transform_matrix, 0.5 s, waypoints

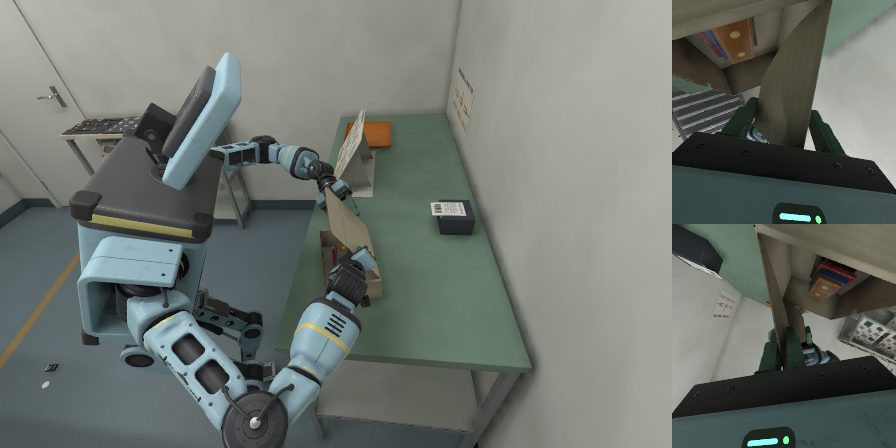R 521 -93 164, 31 87 -39, -83 4 -56, 8. L 523 60 163, 22 -90 -38, 83 -4 56, 70. Base. Camera 397 -709 802, 9 76 -64, 98 -19 -8
right matrix: 0.470 -0.827 0.308 0.521 -0.492 0.044 0.869 -0.093 -0.733 -0.561 -0.386 0.164; gripper: 0.008
left matrix: 0.512 0.831 0.219 0.523 0.441 -0.035 -0.897 0.060 -0.737 0.556 -0.384 0.163; gripper: 0.070
base: 0.000 0.000 0.000

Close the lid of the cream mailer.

right matrix: 0.469 -0.828 0.306 0.521 -0.492 0.042 0.870 -0.092 -0.733 -0.559 -0.388 0.163; gripper: 0.000
left matrix: 0.511 0.830 0.221 0.525 0.441 -0.033 -0.897 0.134 -0.738 0.556 -0.383 0.179
